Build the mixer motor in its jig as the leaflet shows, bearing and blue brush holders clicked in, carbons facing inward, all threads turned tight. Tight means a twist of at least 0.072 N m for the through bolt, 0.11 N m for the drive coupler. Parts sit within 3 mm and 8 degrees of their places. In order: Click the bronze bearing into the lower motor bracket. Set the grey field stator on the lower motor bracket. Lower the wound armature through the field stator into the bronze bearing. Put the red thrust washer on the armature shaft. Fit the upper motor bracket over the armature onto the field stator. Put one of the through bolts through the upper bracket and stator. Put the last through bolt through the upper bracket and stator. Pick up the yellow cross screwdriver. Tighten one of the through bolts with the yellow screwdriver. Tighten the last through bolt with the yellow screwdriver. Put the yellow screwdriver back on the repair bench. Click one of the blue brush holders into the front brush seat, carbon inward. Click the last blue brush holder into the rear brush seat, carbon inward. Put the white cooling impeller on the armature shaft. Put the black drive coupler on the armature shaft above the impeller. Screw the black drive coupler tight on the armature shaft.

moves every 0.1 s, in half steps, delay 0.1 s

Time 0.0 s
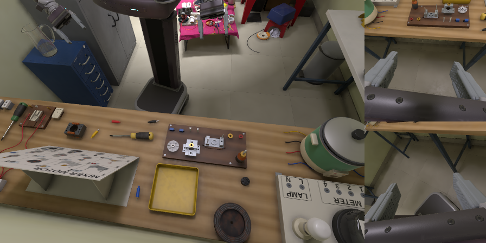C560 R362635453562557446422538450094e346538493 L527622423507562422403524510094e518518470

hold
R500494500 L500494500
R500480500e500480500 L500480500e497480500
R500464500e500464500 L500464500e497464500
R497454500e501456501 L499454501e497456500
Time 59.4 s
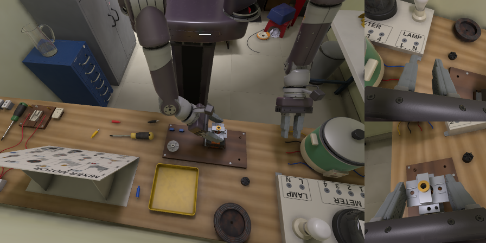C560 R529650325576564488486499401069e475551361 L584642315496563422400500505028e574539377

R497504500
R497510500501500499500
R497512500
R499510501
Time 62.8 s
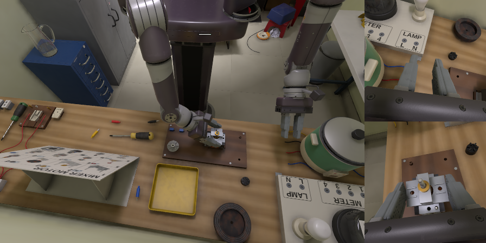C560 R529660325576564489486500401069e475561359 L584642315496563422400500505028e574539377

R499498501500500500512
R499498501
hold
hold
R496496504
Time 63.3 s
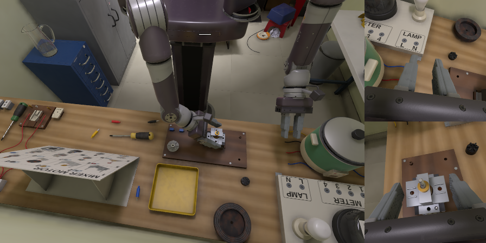C560 R529660325576564489486500401081e475561359 L584642315496563422400500505028e574539377

R481478507494496503500
R464460509489488508500
R459464518476472521500
R459478523463458530500
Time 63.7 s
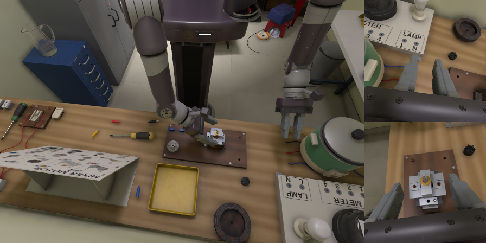C560 R523654327572569490496489401081e472552361 L583642315496563422400500505028e574539377

R463488525458448537500
R467494523460444539500
R468498522464440538500
R468500525467438538500
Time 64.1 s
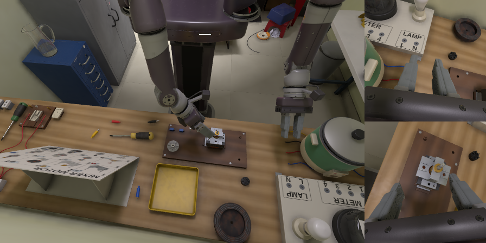C560 R515653332554584492542466416081e474543365 L584642315496563422400500505028e574539377

R467498523471436536500
R468498525475434535500
R468498525480430534500
R468498528484426529500
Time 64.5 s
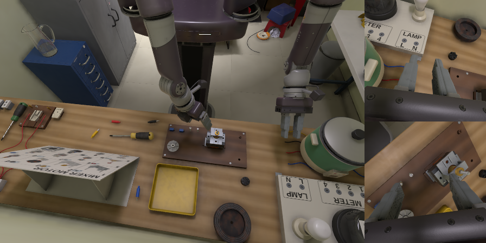C560 R509653336532595496584470455081e478536367 L583642315496563422400500505028e574539377

R468502528490424527500
R467508526494426528500
R470514521494440531500
R474520514491456531500
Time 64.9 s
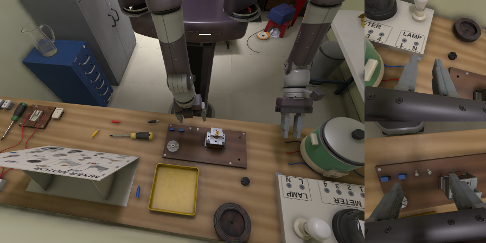C560 R502655341511599502599489506081e483534366 L583642315496563422400500505028e574539377

R484530510493472521500
R491536506497484511500
R497524503
hold
